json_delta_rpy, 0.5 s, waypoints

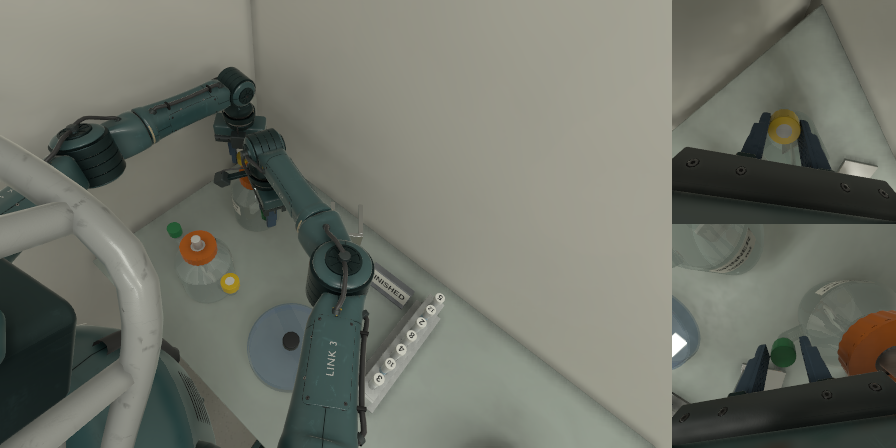R 525 99 123, 0 0 -100, 62 78 0, 40. L 635 234 125, 1 0 -100, 45 -89 0, 35. Base. Camera 115 -179 846, 53 15 -83, 44 -89 12

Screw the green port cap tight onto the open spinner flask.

{"right": {"position": {"x": -0.3, "y": 0.2, "z": -0.2}, "rotation": {"roll": 0.0, "pitch": 0.1, "yaw": 62.3}}, "left": {"position": {"x": -0.2, "y": 0.0, "z": 0.1}, "rotation": {"roll": 0.0, "pitch": 0.0, "yaw": 0.1}, "grip": 0.00}, "base": {"forward": 0.0, "left": -0.4, "turn_left": 0.0}}
